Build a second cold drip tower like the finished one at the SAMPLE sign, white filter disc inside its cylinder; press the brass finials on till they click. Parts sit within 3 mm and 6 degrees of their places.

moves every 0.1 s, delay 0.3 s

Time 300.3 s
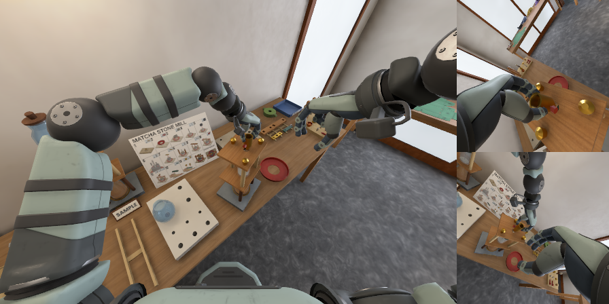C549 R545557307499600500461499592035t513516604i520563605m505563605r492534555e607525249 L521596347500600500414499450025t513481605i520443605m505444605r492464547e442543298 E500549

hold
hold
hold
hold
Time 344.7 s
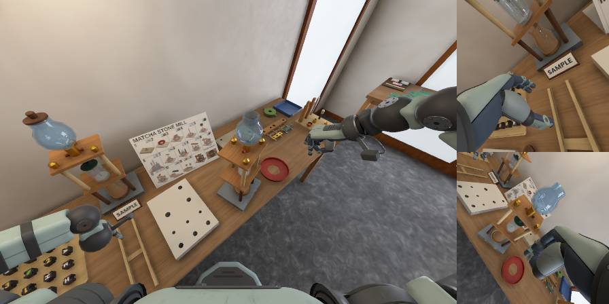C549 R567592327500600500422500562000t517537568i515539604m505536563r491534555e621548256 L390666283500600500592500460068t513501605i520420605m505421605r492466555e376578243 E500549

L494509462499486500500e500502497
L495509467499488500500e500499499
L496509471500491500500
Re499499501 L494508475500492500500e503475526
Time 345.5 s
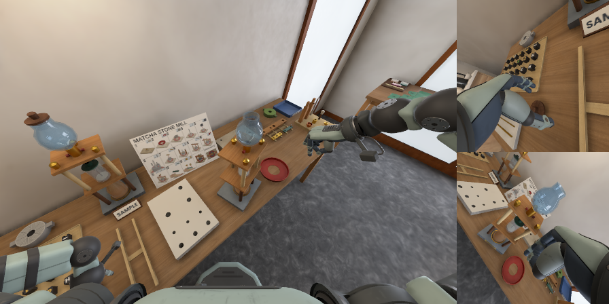C549 R567592328500600500422500562000t517537568i515539604m505536563r491534555e621548256 L387675257501600500600499494068t513501605i520420605m505421605r492466555e377577245 E500549

R500499497500500500500 L486511477500494499500
L489508486500497500500
R500500499 L495505493500498500500
hold
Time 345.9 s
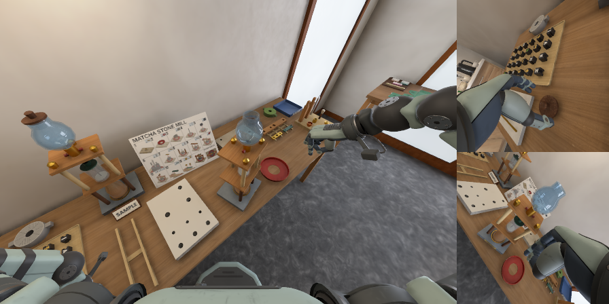C549 R567592327500600500422500562000t517537568i515539604m505536563r491534555e621547255 L379678246499600499600501506068t513501605i520420605m505421605r492466555e378570250 E500549

hold
hold
hold
hold
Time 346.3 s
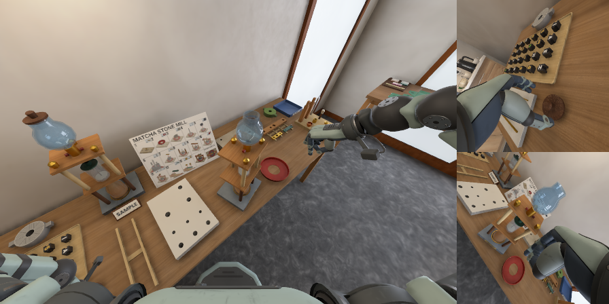C549 R567592327500600500422500562000t517537568i515539604m505536563r491534555e621547256 L377680244499600500600501509068t513501605i520420605m505421605r492466555e378570250 E500549

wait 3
L501500500
hold
hold
L501506499t500499500i500502500m500501500
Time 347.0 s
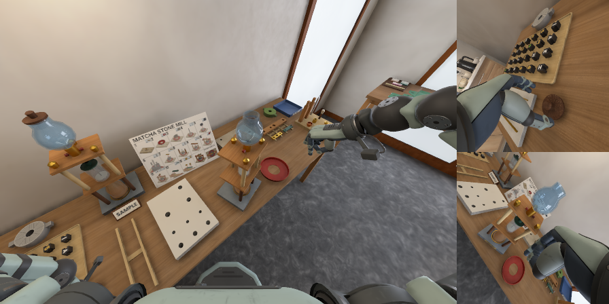C549 R567592327500600500422500562000t517537568i515539604m505536563r491534555e621547256 L377680244500600500600500509068t513501605i520420605m505421605r492466555e378570251 E500549

L502513498t500496500i500505500m500505500
L501516498t500492500i500508500m500508500
L500516498t500490500i500510500m500510500
L500514499t500489500m500510500
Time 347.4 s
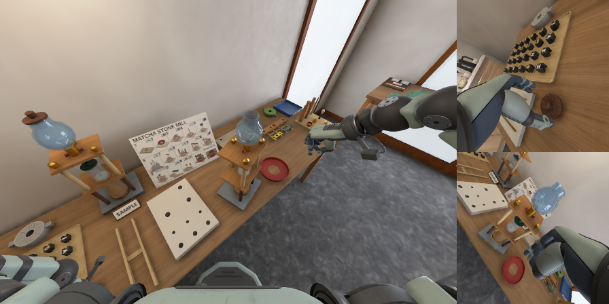C549 R567592327500600500422500562000t517537568i515539604m505536563r491534555e621547256 L378682244500600500600500509066t513500605i520421605m505421605r492466555e377571249 E500549

L500510499t500496500i500505500m500505500
L501505500t500496500i500505500m500504500
Lt499500500i500501500m500501500
Lt500495500i499503500m500503500r500500499
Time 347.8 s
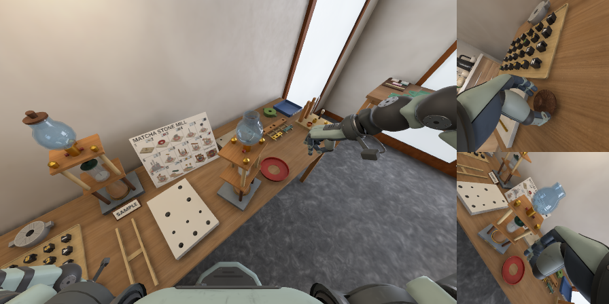C549 R567592327500600500422500562000t517537568i515539604m505536563r491534555e621547256 L378688244500600500600500509045t513490605i520432605m505433605r492466555e376578241 E500549

Lt500499500i500501500m500501500r500500501
Lt500498500i500502500m500502500r500500501
Lr500500501
Lt500496500i500504500m501505500
Lt500495500i500505500m501505500
Lt500495500i500505500m500505500
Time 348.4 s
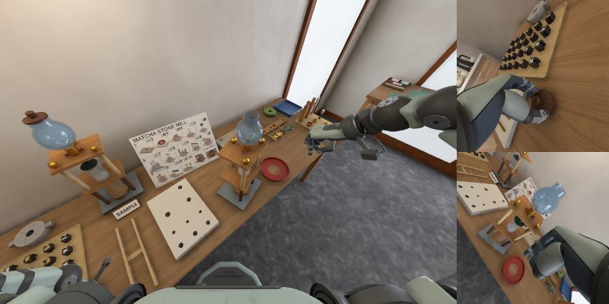C549 R567592327500600500422500562000t517537568i515539604m505536563r491534555e621547256 L378689244499600500600501509038t513486605i520435605m505436605r492466556e376580239 E500549

Lt500495500i500505500m500505500
Lt500495500i500505500m500505500
Lt500495500i500505500m500505500
Lt500495500i500505500m500505500
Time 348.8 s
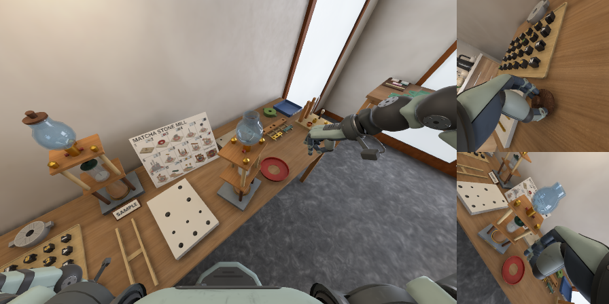C549 R567592327500600500422500562000t517537568i515539604m505536563r491534555e621547256 L378689244500600500600501509028t513482605i520441605m505441605r492466556e376580239 E500549

Lt500495500i500505500m500505500
Lt500495500i500505500m500505500
Li500505500
Lt499500500i500506500m500500499
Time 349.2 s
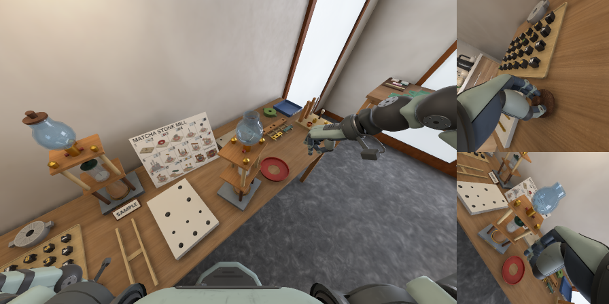C549 R567592327500600500422500562000t517537568i515539604m505536563r491534555e621547256 L378689244500600500600501509016t513476605i520447605m505448606r492466556e376580239 E500549

Lt500494498i499502499m500503498r500500499
Lt500489497i499503499m500505498r500500498
Lr500500497
Lt501490497i499503498
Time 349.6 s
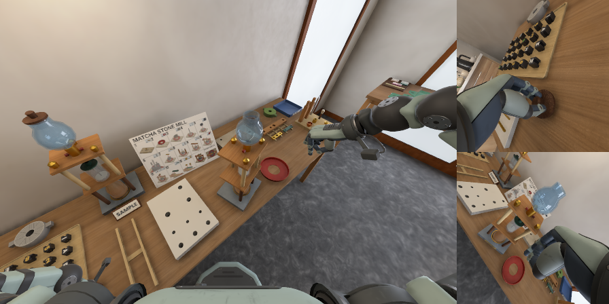C549 R567592327500600500422500562000t517537568i515539604m505536563r491534555e621547256 L378689244499600500600501509013t513476605i521451606m505449606r492466556e376580239 E500549

Lr500500498
Lr500500498
Lt501492498r500500498
hold
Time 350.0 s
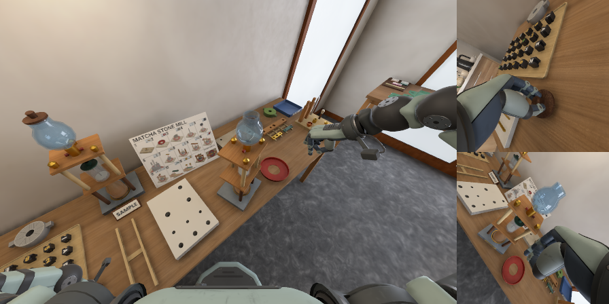C549 R567592327500600500422500562000t517537568i515539604m505536563r491534555e621547256 L378689244499600500600501509012t513474605i520450605m506449606r492466553e376580239 E500549

L500498499t500492498r500500498
L500492499
L500483501500502500500
L499473509500506500500m499505498r500499498
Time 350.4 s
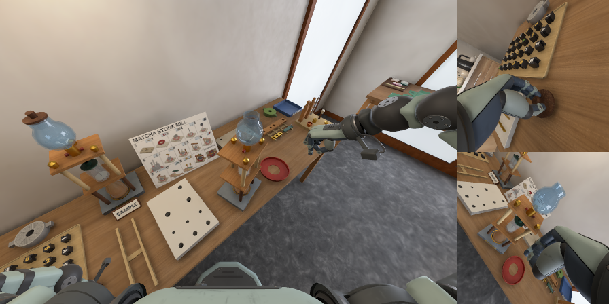C549 R567592327500600500422500562000t517537568i515539604m505536563r491534555e621547256 L378689244500600500600501509012t513474605i520450605m506449606r492466551e376580240 E500549

L499466519500510500500e513460544
L500466532500513500500e516459538
L501469541500514500500e517461529
L503473546500514500500r500499499
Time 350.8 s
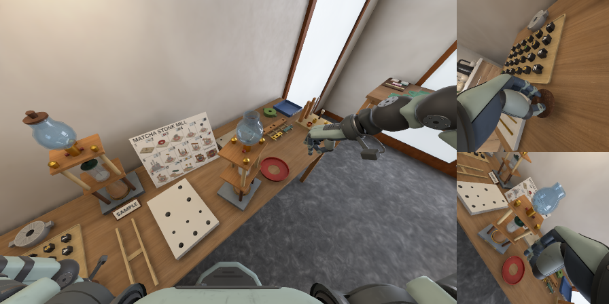C549 R567592328500600500422500562000t517537568i515539604m505536563r491534555e621547256 L378679248500600500600500500012t513474605i520450605m505449606r492465549e379568254 E500549

L506476548500515500500
L509477548500515500500
L512477547500515500500
L515476547501515500500
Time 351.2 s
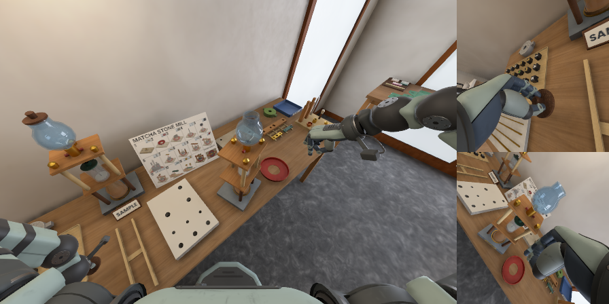C549 R567592327500600500422500562000t517537568i515539604m505536563r491534555e621548256 L379668264500600499598500482012t513474605i520450605m505449606r492465548e384556262 E500549

L517475545501515500500
L520474543500515500500
L523473542500515499500
L527472539500515499500e519477502
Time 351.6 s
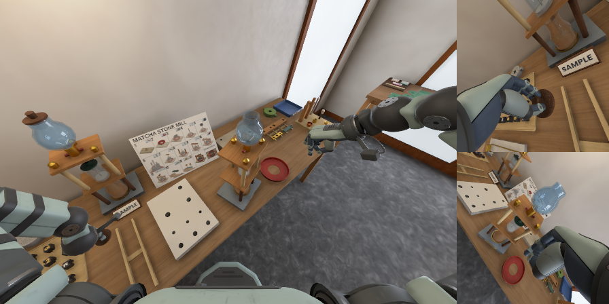C549 R567592327500600500422500562000t517537568i515539604m505536563r491534555e621548255 L384658285500600500592500460012t513474605i520450605m505449606r492464547e393545269 E500549

L529470537501515500500e519478500
L530470534501515500500
L532469532500515500500
L534468529500515500500t499491498
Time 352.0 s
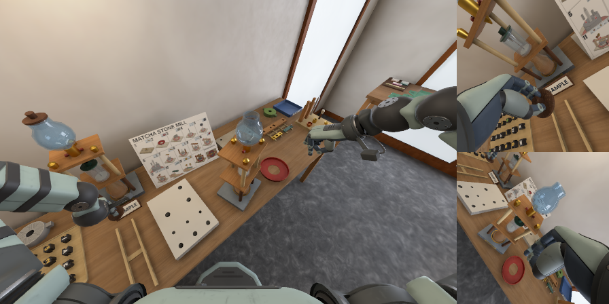C549 R567592327500600500422500562000t517537568i515539604m505536563r491534555e621548255 L395647303500600499581500441012t513474605i520450605m505449606r492464547e401535271 E500549

L535467527500515500500
L536467525500514500500
L537466523501514499500
L538466520501514499500
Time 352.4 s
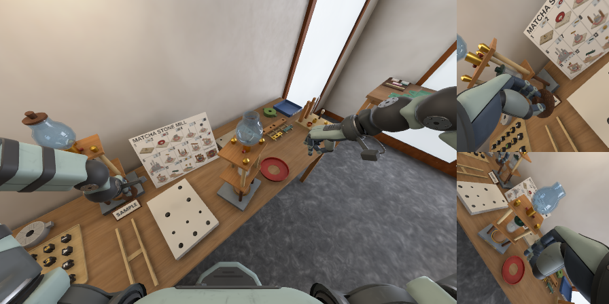C549 R567592327500600500422500562000t517537568i515539604m505536563r491534555e621548255 L409634317500600499565500424012t513474605i520450605m505449606r492464547e411525270 E500549

L539466518500514500500
L539466516500514500500
L540466515500513500500
L540465514500513500500
